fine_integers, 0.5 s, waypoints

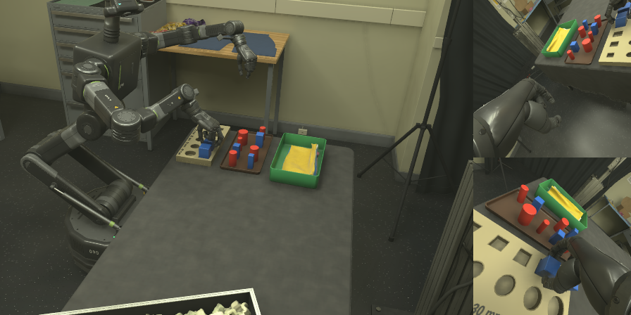R 513 -120 58, 0 0 -100, 100 0 0, 43, tips 15 18 124, 24 76 125, 7 76 125, -10 40 64, -22 39 58. L 544 346 183, 0 0 -100, -81 59 0, 16, tips 15 -25 124, 16 -68 126, 6 -44 74, -10 -40 66, -21 -39 60. Base. Camera 964 -1641 932, -19 84 -51, 97 24 4
51316,-11958,5825,-22245,-22150,-53,4292,1501,1784,12424,2405,7563,12535,661,7588,12533,-966,4009,6449,-2156,3878,5826,54370,34629,18269,-14180,28025,-63,1609,1487,-2483,12402,1553,-6824,12571,644,-4360,7443,-991,-4015,6606,-2111,-3941,5983,0,0,0

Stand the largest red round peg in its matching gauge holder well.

51296,-11877,7517,-22245,-22150,-53,5224,1503,1286,12424,2405,8063,12535,661,7989,12533,-974,4008,6487,-2136,3891,5974,54379,34653,18255,-14179,28026,-65,1630,1488,-2492,12403,1457,-6851,12481,567,-4399,7441,-996,-4005,6602,-2168,-3944,5917,-2,0,0
